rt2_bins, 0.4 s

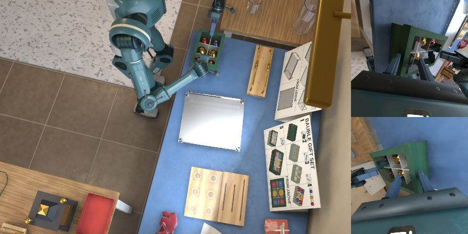R 384 -77 101, 4 62 -78, -5 -78 -62, 46. L 398 118 101, -4 -63 -77, -5 -77 64, 47. Base. Camera 406 -976 1802, -6 31 -95, 98 19 0

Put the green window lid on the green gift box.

0 128 128 117 128 128 128 152 128 128 116 128 128 128 151 128 128 128
